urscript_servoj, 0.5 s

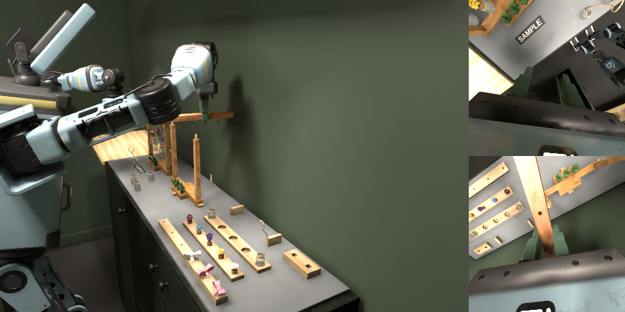R joints 120 22 -82 67 102 -105 63, 541 -138 352, 3 8 -100, 25 96 9, 21. L joints 135 75 -109 122 -75 97 -3, 348 362 237, -1 -1 -100, -76 -65 2, 51. Torso joints 503. Base. Camera 45 -1235 602, 46 83 -31, 87 -49 1
servoj([2.0867, 0.3791, -1.4310, 1.1621, 1.7851, -1.8394, 1.1001]) # right
rq_move(206) # right
servoj([2.3576, 1.3009, -1.9100, 2.1240, -1.3020, 1.6869, -0.0545]) # left
rq_move(138) # left
set_torso([0.503])
set_base([0.000, 0.000, 0.0000])

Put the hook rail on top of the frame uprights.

servoj([2.0681, 0.2217, -1.4038, 1.0754, 1.7716, -1.8651, 0.5545]) # right
rq_move(255) # right
servoj([2.3618, 1.3028, -1.9074, 2.1257, -1.3002, 1.6896, -0.0537]) # left
set_torso([0.502])
set_base([0.000, 0.000, 0.0001])
